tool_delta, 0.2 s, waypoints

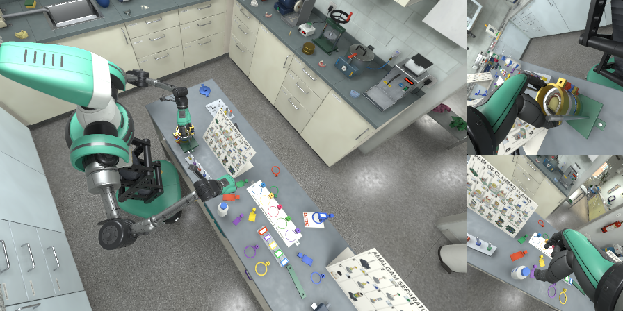R 46 893 300, 0 100 0, 80 0 60, 36, tips 15 12 124, 15 81 125, 7 44 74, -10 40 66, -22 39 59. L -182 1082 722, 11 99 1, -5 -1 100, 77, tips 16 -2 125, 23 -96 127, 6 -92 125, -11 -43 56, -22 -42 51. Base. Camera 1214, 9 88 46, 99 -10 0

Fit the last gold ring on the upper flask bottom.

R500500500500500500499t500499500i500500500m500500499r500500500l500500500 L501500506500500500485t499481500i499506501m500514499r500500500l501501500 B500500500
